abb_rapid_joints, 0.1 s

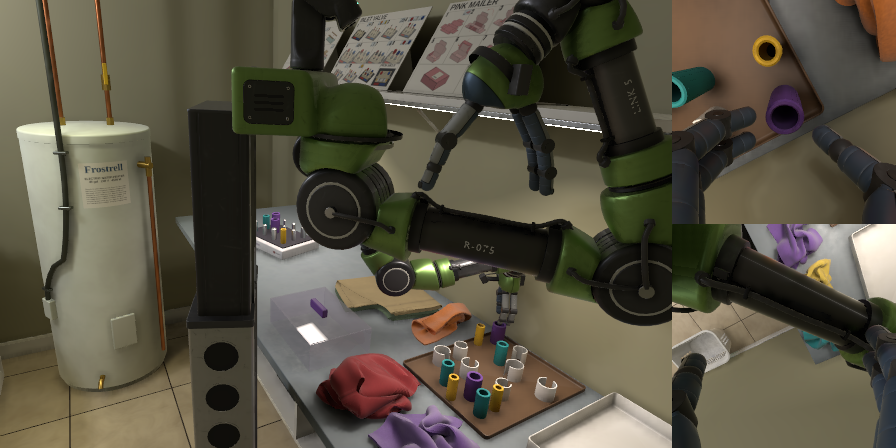R joints 29 79 128 20 115 -14, 233 -344 1480, 0 0 -100, 100 0 0, 126, tips 0 -75 146, 12 74 147, -12 74 147. L joints -6 28 80 -40 -98 -108, 647 229 949, 0 0 -100, 25 97 0, 46, tips 0 32 145, 12 -31 146, -12 -31 146. Torso joints 674. Base. Camera -27 -843 1590, 14 94 -32, 99 -14 5
T_ROB_R: MoveAbsJ [29.1,79.2,128.4,20.1,114.7,-14.3], vmax, fine, tool0;
T_ROB_R: g_MoveTo 126.1;
T_ROB_R: Set_thumb [0.0,-74.8,145.6];
T_ROB_R: Set_index [11.5,73.6,146.7];
T_ROB_R: Set_middle [-11.5,73.6,146.7];
T_ROB_L: MoveAbsJ [-6.2,28.4,79.6,-39.9,-98.3,-107.7], vmax, fine, tool0;
T_ROB_L: g_MoveTo 45.9;
T_ROB_L: Set_thumb [0.0,32.4,145.3];
T_ROB_L: Set_index [11.5,-30.8,146.1];
T_ROB_L: Set_middle [-11.5,-30.6,146.3];
Set_torso [673.9];
Set_base [0.0,0.0,0.0];

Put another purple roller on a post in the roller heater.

T_ROB_L: MoveAbsJ [-6.1,28.2,78.6,-39.8,-97.4,-107.0], vmax, fine, tool0;
T_ROB_L: g_MoveTo 45.7;
T_ROB_L: Set_thumb [0.0,32.5,145.0];
T_ROB_L: Set_index [11.5,-30.9,146.1];
T_ROB_L: Set_middle [-11.5,-30.2,146.2];
Set_base [-0.1,0.2,0.0];
